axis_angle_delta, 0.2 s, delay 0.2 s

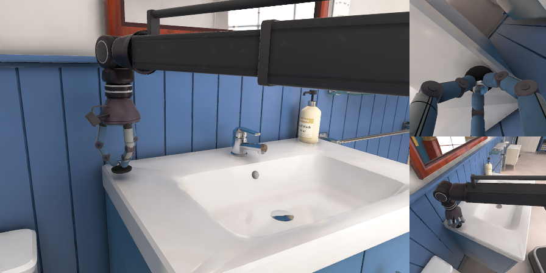R 251 959 963, 0 0 -100, 34 94 0, 15, tips 0 -12 145, 16 8 146, -14 9 145. Camera -244 432 1203, 83 50 -25, 52 -85 2

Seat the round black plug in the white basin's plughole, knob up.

position: 0.0 0.0 1.2; rotation: -0.21 -0.31 0.93 0.1; gripper: 0.0; thumb: 0.0 1.3 -0.7; index: -2.0 -1.0 -1.1; middle: 1.7 -1.0 -1.0
